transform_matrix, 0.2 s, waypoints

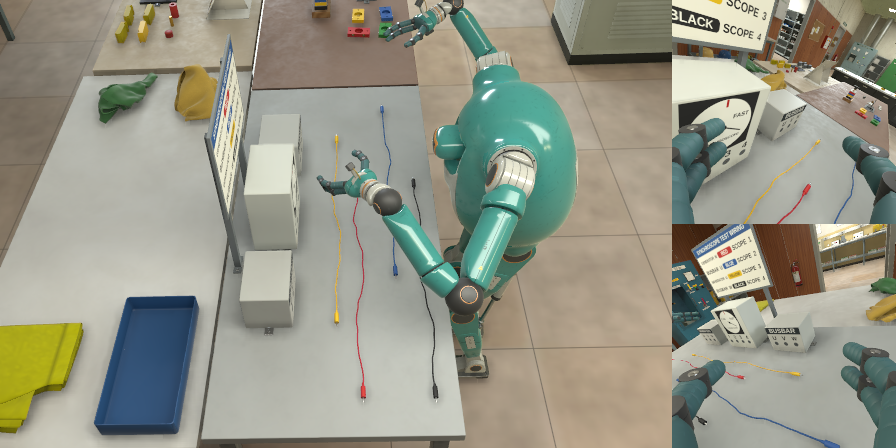R 295 -476 1141, 79 57 -23, 51 -82 -25, 104, tips 0 -62 146, 12 60 147, -12 60 147. L 462 139 1124, 57 -79 -24, -73 -61 30, 104, tips 0 62 146, 12 -60 147, -12 -60 147. Base. Camera 351 1496 2385, 6 -67 -74, -100 -5 -4
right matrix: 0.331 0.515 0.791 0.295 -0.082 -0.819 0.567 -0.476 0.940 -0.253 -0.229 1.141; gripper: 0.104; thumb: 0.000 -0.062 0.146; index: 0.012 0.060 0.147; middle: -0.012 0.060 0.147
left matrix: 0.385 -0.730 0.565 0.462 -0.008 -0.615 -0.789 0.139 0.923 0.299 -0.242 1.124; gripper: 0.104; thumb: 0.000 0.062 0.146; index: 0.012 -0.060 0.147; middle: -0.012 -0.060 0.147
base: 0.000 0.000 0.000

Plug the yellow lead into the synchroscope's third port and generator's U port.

right matrix: 0.423 0.506 0.752 0.308 -0.306 -0.701 0.644 -0.474 0.853 -0.502 -0.141 1.148; gripper: 0.088; thumb: 0.000 -0.056 0.146; index: 0.012 0.049 0.147; middle: -0.012 0.049 0.147
left matrix: 0.489 -0.667 0.562 0.468 0.176 -0.556 -0.812 0.165 0.854 0.496 -0.154 1.111; gripper: 0.089; thumb: 0.000 0.056 0.146; index: 0.012 -0.049 0.147; middle: -0.012 -0.049 0.147
